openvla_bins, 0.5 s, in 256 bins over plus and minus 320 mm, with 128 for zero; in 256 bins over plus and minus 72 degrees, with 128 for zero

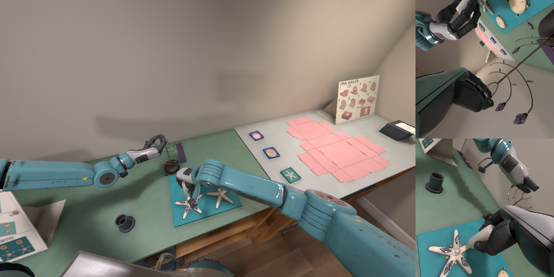R -89 203 573, -7 73 68, -77 -48 43, 21, tips 15 27 125, 21 64 126, 4 62 125. L -215 0 599, 10 -69 72, -99 -7 8, 7, tips 15 -36 125, 21 -58 126, 4 -59 126. Base. Head 10 44. Camera 648, 0 -72 -70

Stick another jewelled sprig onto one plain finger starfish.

128 128 128 128 128 128 16 128 128 128 128 128 128 128 128 128 128 126 126 128 128 128 16 128 128 128 128 128 128 128 128 128 128 128 128 128 128
